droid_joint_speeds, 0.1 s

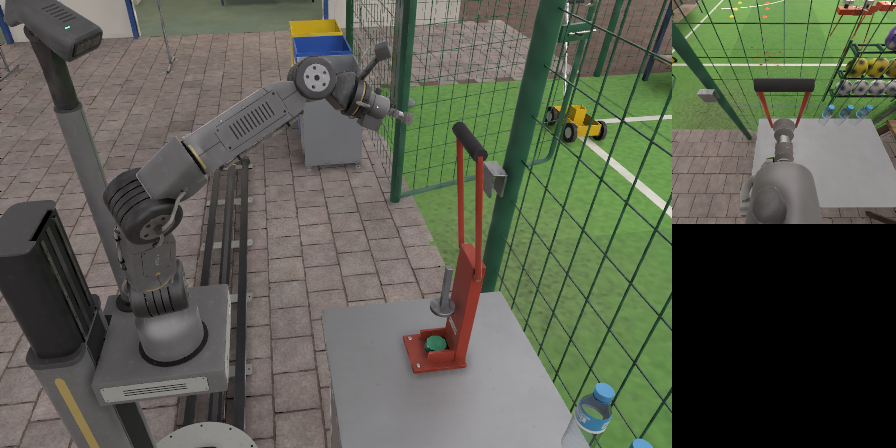R joints 81 27 111 76 127 -52 13, 590 -29 673, 91 0 -42, 9 -97 21, 40. Torso joints 508. Camera 339 -850 1059, 11 80 -59, 99 -14 -1

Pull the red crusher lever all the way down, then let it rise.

done
